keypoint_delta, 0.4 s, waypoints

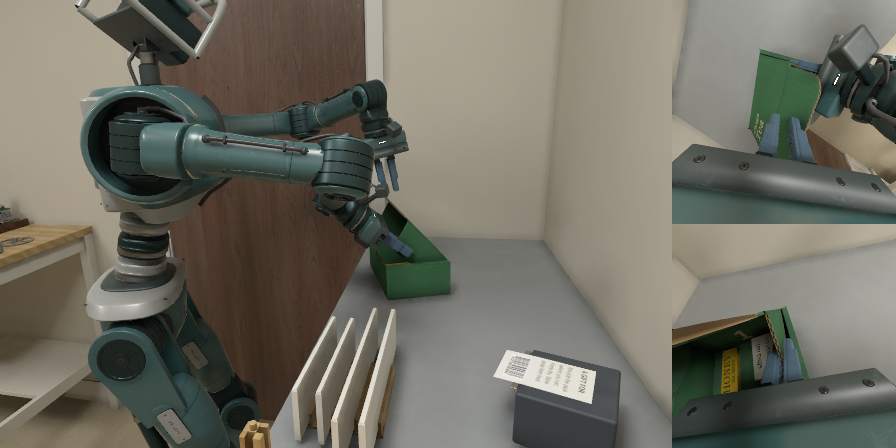R 144 323 947, 79 61 6, 2 7 -100, 2. L 117 190 1012, 21 98 2, -97 21 -11, 14. Base. Camera 434, -1 26 97, 100 4 0

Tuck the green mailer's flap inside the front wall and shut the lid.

R500500500499497538501503462 L500500500500500500500500500 B500500500
